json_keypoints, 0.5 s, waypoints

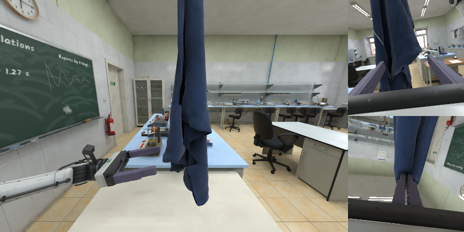R 541 -48 1700, 99 17 0, -17 99 0, 5. L 521 66 1190, 3 -98 19, -100 -3 0, 113. Base. Head 0 12. Camera 163 0 1416, 98 0 -21, 0 -100 0
{"right": {"points": [422.5, -68.5, 1700.2, 542.8, -60.5, 1699.7, 538.6, -35.9, 1699.7]}, "left": {"points": [517.4, 184.0, 1166.8, 454.7, 64.2, 1190.1, 587.8, 68.5, 1190.0]}, "base": [0.0, 0.0, 0.000], "head": [0.000, 0.212]}

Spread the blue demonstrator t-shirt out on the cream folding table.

{"right": {"points": [422.1, -68.2, 1700.7, 542.3, -59.0, 1700.4, 538.4, -36.5, 1700.4]}, "left": {"points": [517.6, 146.3, 1172.8, 454.5, 26.9, 1197.0, 587.5, 30.8, 1197.2]}, "base": [-0.4, 0.0, 0.000], "head": [0.000, 0.215]}
